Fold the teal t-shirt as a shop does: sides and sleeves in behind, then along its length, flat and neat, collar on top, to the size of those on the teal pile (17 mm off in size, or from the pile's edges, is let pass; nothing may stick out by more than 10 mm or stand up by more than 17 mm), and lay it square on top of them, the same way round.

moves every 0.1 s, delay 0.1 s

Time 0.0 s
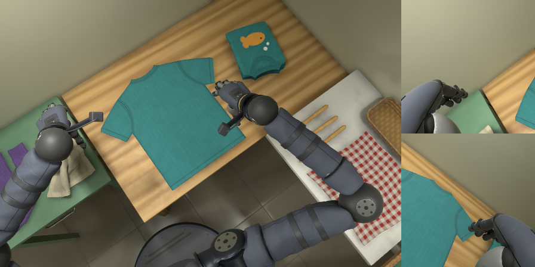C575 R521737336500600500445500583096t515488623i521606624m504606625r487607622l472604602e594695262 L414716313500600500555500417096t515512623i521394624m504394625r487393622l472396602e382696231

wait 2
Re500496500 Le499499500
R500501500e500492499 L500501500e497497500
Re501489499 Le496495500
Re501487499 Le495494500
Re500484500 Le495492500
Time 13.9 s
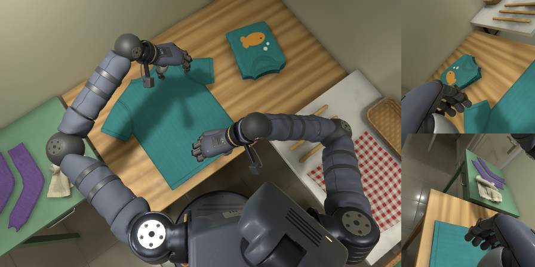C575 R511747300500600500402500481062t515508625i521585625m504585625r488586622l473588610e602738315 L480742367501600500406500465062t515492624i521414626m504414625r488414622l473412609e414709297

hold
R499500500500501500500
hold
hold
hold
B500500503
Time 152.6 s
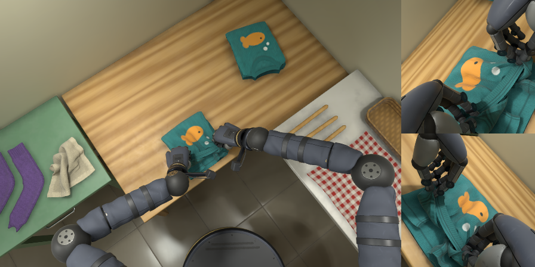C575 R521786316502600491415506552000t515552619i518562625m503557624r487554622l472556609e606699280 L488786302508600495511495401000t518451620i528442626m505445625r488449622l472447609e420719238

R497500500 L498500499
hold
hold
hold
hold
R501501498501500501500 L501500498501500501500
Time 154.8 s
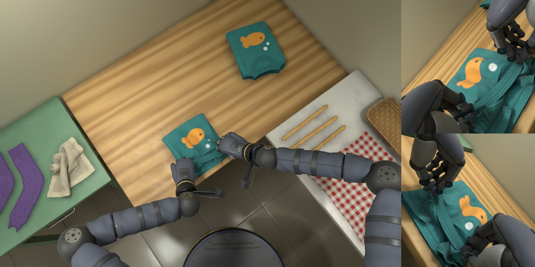C575 R523788311490599508414487550000t516551619i520562626m504557625r487555622l472557609e618707277 L491788295497599513514513402000t515450619i522441626m503444625r488448622l472446610e421725237

R506500495t499475504i501506499m500509500r500509500l500508500 L501500493t500523504i499492499m501490500r500489500l500492500
R506500494t499491502i500502500m500502500r500502500l500502500 L503500492t500509502i499497501m500498501r500498500l501497500
R505499494t500491500i500508500m500507500r500508500l500508500 L505499491t500509500i500492500m500492500r500492500l501492500
R505498494i500505500 L505498491l500493500
R505496494 L505496492t500503500i500496500
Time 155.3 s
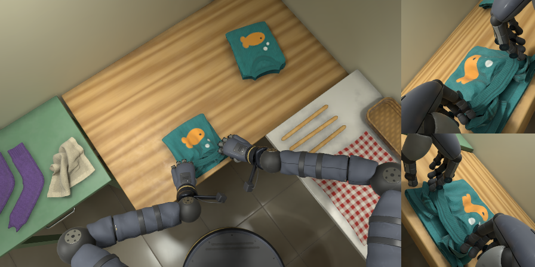C575 R526788309490599508414487550024t515527625i521566626m504566625r487566622l472568609e623708276 L492788291496599513514513402023t515473624i521434625m504434625r488435622l473433609e421726236

R504494495t500499500 L505494493
R504491496e503490500 L503489494
R504487498e504485500 L500484494
R507482501501500501500 L493480493502504500500
R510478505501500503500 L488477491504508500500
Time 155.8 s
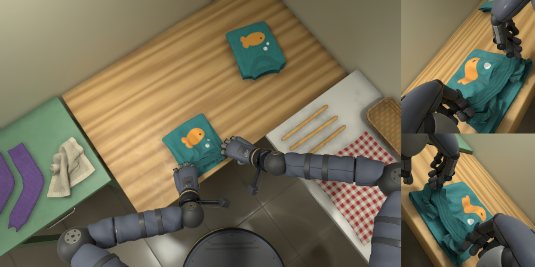C575 R529784307490599508414487550028t515525624i521568625m504568625r487569622l472571609e625704276 L493783288496599513514513402028t515475625i521432625m504431625r488431622l472430609e421725236

R513478513502500506500 L481478491506512499500
R514481521503500508500 L475482492507514499500
R513487523503501507500 L475489494507512499500
R509492521502501505500 L480495496505509499500
R506497513 L488499499502506499500
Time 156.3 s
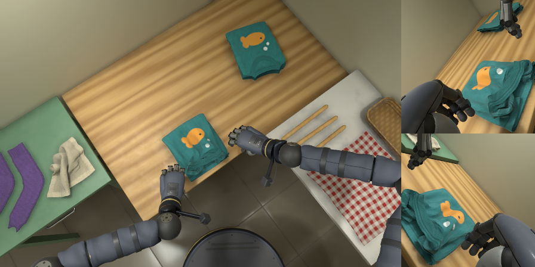C575 R535774315480597513417477550028t515525624i521568625m504568625r487569622l472571609e633699273 L483773284501597524494524403028t515475625i521432625m504431625r488431622l472430609e409714217

R502500506500500501500
R500500501
L500500500
hold
hold
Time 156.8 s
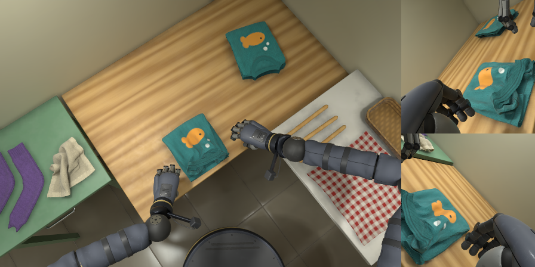C575 R536773318478597513417474550028t515525624i521568625m504568625r487569622l472571609e633698273 L480773284503597525489525404028t515475625i521432625m504431625r488431622l472430609e407711211

hold
R497501500t500506500i500495500m500495500r500494500l500495500 L501500503500499500500t500493500i500505500m500505500r500505500l500505500
R493501500499500500500 L503500507499498499500
R486500500497501499500t500505500i500495500m500495500r500494500l501495500 L505500513498497497500i500505500m500505500r500506500l501506500
R480500501495501499500t500503499m500499499l501497500 L506500519497496496500t500496499m500501500e506503519
R474501501493501499500t501514496i499492498m500496499 L507501525495495496500t501487496i500507498m500503499e507502525
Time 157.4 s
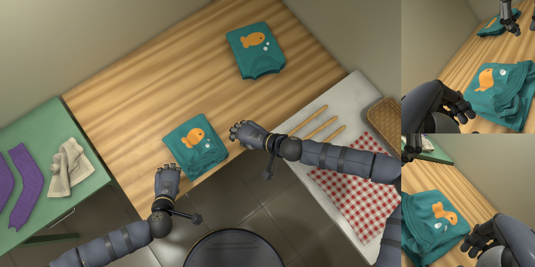C575 R532773318479597510418476551017t515531624i521563625m504563625r487562622l472565609e627696275 L482773288505597523493524403016t515468625i521437625m504437625r488437622l472436609e409712216

R471501502492501498500t500505499i500497499m500498500l500499500 L508501528494494495500t500496499i500502499m500501500
R471502502492502497500t501512496i500494498m500496499e463491508 L509502528493493494500t501491497i500505498m500503499
R473502502492502498500t499493502i500503501m500501500e473508506 L508502526493493494500t499507502i500498501m500501501
R477504501491502498500e482519504 L508503524494493494500
R480504502492502498500e483519503 L508503522494492494500
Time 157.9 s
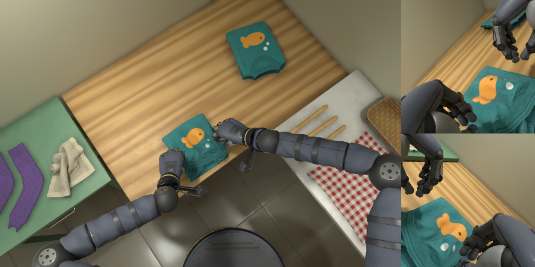C575 R518774318482598498418486556003t516541622i521558624m504560624r487562622l473564609e612693279 L486774300512598514505513401004t516460622i521442624m504439625r488438622l473437609e413714228

R484506501492502498500m500500501e484518502 L506505518494492494500t500503501
R486506501491501499500e486516501 L504505514494493494500
R489506501491501498500 L502506510493493493500
R493507501492502498500 L501507507494493494500
R498511500495501499500 L501511504496495496500
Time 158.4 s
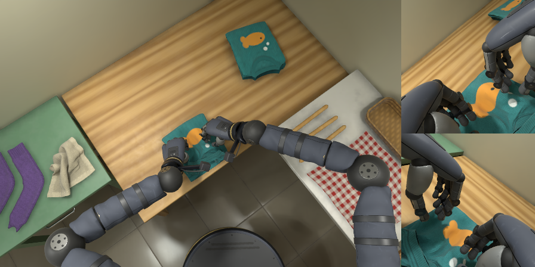C575 R510777319485597482419499559014t515533624i521561625m504561626r487562622l473564609e603702280 L489777309522597504520499402013t515467625i521439625m504439626r488438622l473437609e418716236

R500515500 L501515501497497497500
R501517500 L500518500
R500516500 L500519500
R500512500 L500515500
R500508500 L500510500
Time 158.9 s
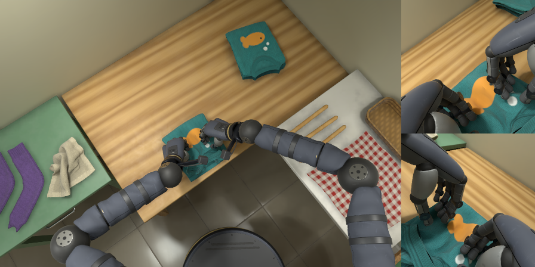C575 R509785319486597478420502560014t515532624i521561625m504561626r487562622l473564609e601709279 L489785310527596500525494403013t515467625i521439625m504439626r488438622l473437609e420720237

R500506500 L500507500
R500506500 L500506499
R500506500 L500505500
R500505500 L500505500
R500503500 L500504500
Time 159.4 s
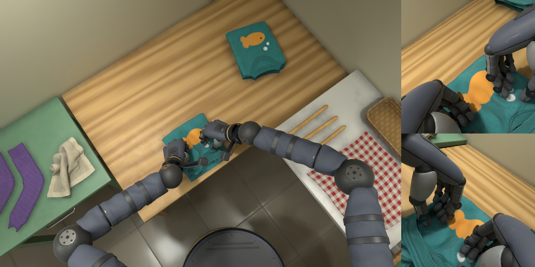C575 R509789319486597478420502560014t515533624i521561625m504561626r487562622l473564609e600712279 L489789310527596501525494403013t515467625i521439625m504439626r488438622l473437609e420722237

R500502500 L500503500
hold
hold
hold
Rr500500499
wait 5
Lr499500499
hold
Rm500501499
Lr500499500
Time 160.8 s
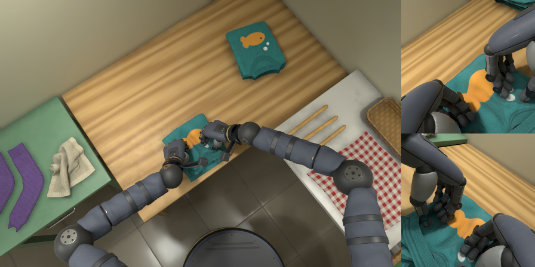C575 R509790319486597478420502560014t515532624i521561625m504561624r487562621l473564609e600712279 L489791310527596501525494403013t515467625i521439625m504439626r487438621l473437609e421722237

hold
Lr501499501
Rt500503500i500499500r500495501l500495500 L500500500499500500500
R500501500498500497500t501508498i500497499m500499500 L500501500496500499500
R500502500497500496500i500496499r500497500 L500501500495500499500t500502500i500497500m500498500r500498501l500498500
R500501500t500502499i500499500m500500501r500501500l500501500 L500501499m500497500r500497500e501496503
R502501499500500500500t500492501i500505501m500504501r500507500l500507500 L501501498501500500500t500504500i500496501m500495500r500495500l500496500
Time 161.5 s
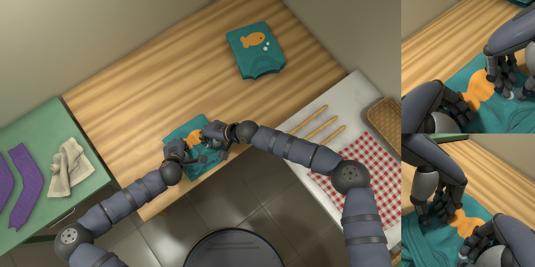C575 R509790318490596476420506560006t516539623i521558624m504561625r487558622l472559609e598712279 L489791310527596496525489404016t515469625i521438625m504438625r488437622l473435609e421721238

R503500498t499489502i500507501m500505501r500508500 L501500497502500500500m499495500r500495500
R503500498t500489501i500508500m500507500r500509500l500508500 L501500496502500500500t500505500i500495500m499493500r499493500l500495500
R502500498m500506500r500508500l500506500 L501500497m499494500r499494500
R502501498500500501500t500494500i500505500m500506500r501508500l500506500 L500501497501500500500t500505500i500495500m500493500r500493500l500495500
R502500498i500504500m500506500r501507499l500504500 L500501497501500501500r500494500
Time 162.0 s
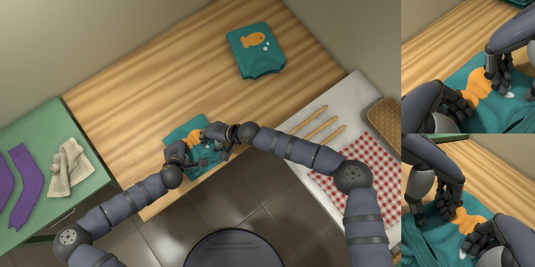C575 R510790318489596476420506560026t515527624i521567625m504568625r487569622l472570609e599712279 L490791308527596499525492403028t515474625i521432625m503430625r487430621l473430610e420721237

R503500498t500494500i500506500m500507500r501508499l500505500 L501501497501500501500t500506500i500495500m500493500r500493500l500495500
R503500499t500494500m500507500 L501501497501500500500t501506500
R503501499501500500500t500492500i500505500m500508500r499504500l500505500 L501501497t501507500i500495500m500494500r500493501l500495500
R502501498501500501500t500493500r499500501 L501500498501500500500t500504500m501496500
R502501498t500492500i500505500m501506500r499501501l500505500e503496500 L501500498t500504500i500496500m501494500r500493500l500496500
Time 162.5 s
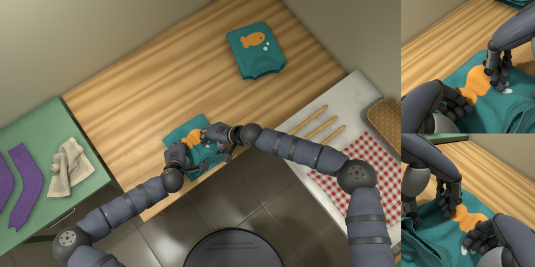C575 R512790317488597477420504560043t515519624i521574625m504578625r488578621l472577610e601711279 L490791307527596501525494403043t515481624i521425626m504422625r488422621l473423610e420722236

R502501498500500501500t500497500r500501501 L501501497t500503500i500497500r500495500
R502500498t500497500i500505500m500506500r500504500l500505500 L501501497501501500500t500506500i500495500m500495500r500493500l500496500
R503501498r500504500 L501501497r500495500
R503500498501500501500t500496500i500504500m500506500r500506500l500504500 L501501497501500500500t500507500i500495500m500495500r500494500l500495500
R503500498 L501501497t500504500
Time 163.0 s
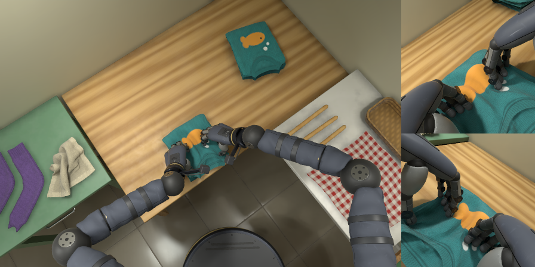C575 R513790316487597478420503560055t515513624i521581625m504585625r488582622l472583610e603710279 L490791305526597502524496403055t515487624i521420626m504416625r488415621l473417610e419722235

Rt500495501i500505501m500506501r500506500l500504500 L501500497501500500500t500505500i500495500m500495500r499494500l500495500
R502501499r500505500 L500501497t500504500
R502501498t500496500i500505500m500505500r500506500l501504499 L500501497t500507500i500495500m500495500r499494500l500496499
R502500498500499501500m500504500r500505500 L500501497501500500500t500505500m500498500
R503500498501499501500t500495500i500504500m500505500r500506499l500504499 L501501498t500506500i500495500m500497500r500494500l500496499
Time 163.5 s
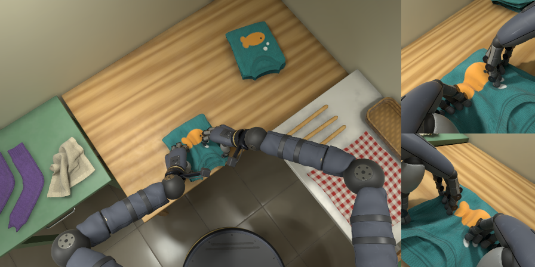C575 R514790315486597479420501560067t515507625i521587626m504591625r488591622l473589609e605709279 L491791304526596504524497403068t515494624i521413626m504409625r487408621l473410609e419723234

R503501498501500501500i500503500l500503499 L501501498t500503500
R502501499t500493500i500505500m500505500r500506499l500504498 L501501497500500500500t500504500i500495500m499496500r500494500l500496499
R502501498t501493500l500503499 L500501497t500502500
R503501498500500501500t501490499i500505500m499506500r499505500l500504498 L500501497501500500500t500504500i500496500m500495501r500494499l500496498
R503501498t501491499 L501501497
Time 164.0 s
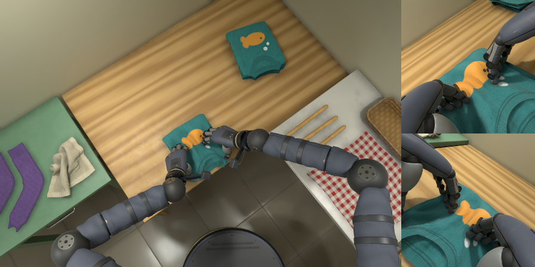C575 R516790314484597480420499559082t515499625i521594626m504598625r488599621l472596607e608709279 L491791302526597506524499403080t515500625i521406626m504404625r488401621l473405607e419723233

R503501498t500494499i500504500m499506500r500502501l500503498 L501501497t500506500i500495500m500494500r500495499l500496498
R503501498500500500500t500499500m500504500r500500501 L501501498500500500500t500506500
Ri500502500m500503500 L501501497t500507499i500495500m500494499r499495500l499496498
R501501499 L501501497501500500500t500506499
R501500499500500500500m501500500r500498500l499504498 L500501498t500503499r499498501
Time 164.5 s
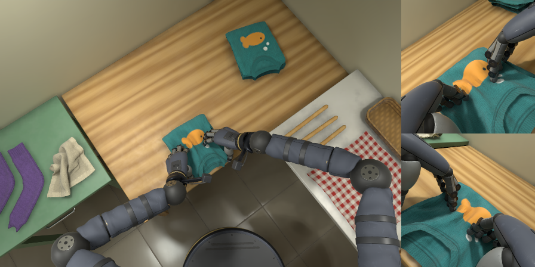C575 R517791313483597480420498559092t515494624i521599626m504603625r487601621l473595607e609709279 L492791301525597506524500403095t515508624i521399626m504397625r487395621l472400604e418724233

Rm500499500 L500500499t500499500
Rm500498500 Lt500493502m500501501r500506501
R500501500500500500500m500497500 Lt500483503i500505501m500505501r500508500l501503502
Rm500497500r500499501 Lt501475503i499511502m500508501
Rm500497500 Lt501477502i499511503m500508501
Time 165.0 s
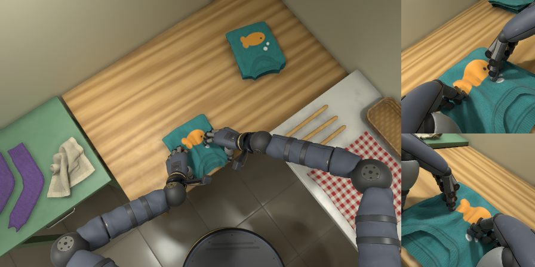C575 R517791313483597480420498559091t515494624i521599626m504601625r487600622l473596607e609709279 L492791300525596507524501403077t515494627i521404627m504400626r487400621l472401605e418724232

R500500500 Lt501488500i500506501m500506500r500504500l500503501
Rm500498500r500498500 Lt500503499i500499500m500502500
Lt500509499i500497499r500504501l500502501
Lt499510499i500497499r500504501l500502501
Lt499508499i500497499
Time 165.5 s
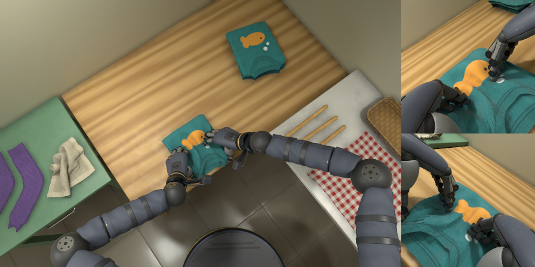C575 R517791313483597480420498559090t515494624i521599626m504599625r487599622l473596607e609709279 L492791300525596507524501403068t516489627i520408627m504404626r488404621l472404606e418724232

Rm500499501 Lt500507499i500497499r500503500
Lt500506499i500497499m500499500
Rr500500499 Lt500505499
Lr500502500
hold
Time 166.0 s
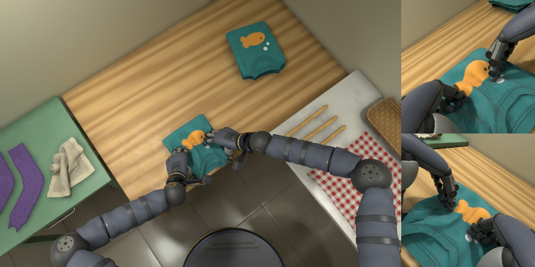C575 R517791313483597480420498559090t515494624i521599626m504599626r488599621l473596607e609709279 L492791300525596507524501403080t515499625i521404626m504404626r488406622l473406607e418724232

Lt500501500l500501500
Rr500500501 Lt500508499i500495499m500495499r500491500l500493497
Lm500494499r500489500l500494497
Rr500500501 Lm500494500r499489500l500495498
Rm501499500 Lt500502500m500496500r499494499l500498499
Rm501499499 Lm500499500
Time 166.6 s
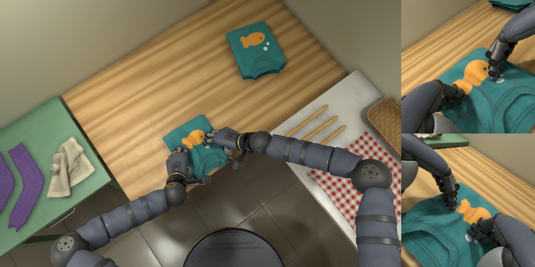C575 R517791313483597480420498559090t515494624i521599626m504599626r488600622l473596606e609709279 L492791300525596507524501403094t515507624i521399625m504397625r488395622l472400604e418724232

Lr500499500
Lm500501500r500501500
Lr500502500
R500499500m499500500 L500498500m500501500r500502500
R500494500r500500499 L500493500r500502500
R500488500501500500500m499500501 L500487500500501501500m500501500r500502500
R500482500503500501500 L500480499502503503500r500502500
